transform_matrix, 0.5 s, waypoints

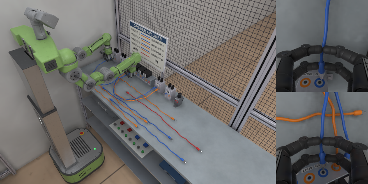R 641 -85 42, -4 39 -92, 0 92 39, 0, tips 19 -8 130, 18 7 130, -18 12 129, -18 -11 129. L 639 225 38, -5 0 -100, 0 100 0, 0, tips 18 8 129, 18 -6 129, -18 -11 129, -18 11 128. Base. Camera -296 -1262 1217, 49 55 -68, 75 -67 1
right matrix: -0.999 0.005 -0.044 0.641 -0.013 0.921 0.390 -0.085 0.042 0.390 -0.920 0.042; gripper: 0.000; thumb: 0.019 -0.008 0.130; index: 0.018 0.007 0.130; middle: -0.018 0.012 0.129; ring: -0.018 -0.011 0.129
left matrix: -0.999 0.005 -0.048 0.639 0.005 1.000 -0.002 0.225 0.048 -0.003 -0.999 0.038; gripper: 0.000; thumb: 0.018 0.008 0.129; index: 0.018 -0.006 0.129; middle: -0.018 -0.011 0.129; ring: -0.018 0.011 0.128
base: 0.000 0.000 0.000

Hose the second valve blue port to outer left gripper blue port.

right matrix: -0.998 0.034 -0.055 0.649 0.010 0.921 0.389 -0.083 0.064 0.388 -0.919 0.043; thumb: 0.018 0.013 0.112; index: 0.018 -0.025 0.102; middle: -0.018 -0.016 0.106; ring: -0.018 0.019 0.105
left matrix: -0.997 0.041 -0.061 0.647 0.041 0.999 0.001 0.223 0.061 -0.001 -0.998 0.041; thumb: 0.018 -0.012 0.113; index: 0.018 0.023 0.103; middle: -0.018 0.018 0.106; ring: -0.018 -0.017 0.107
base: 0.000 -0.001 0.000
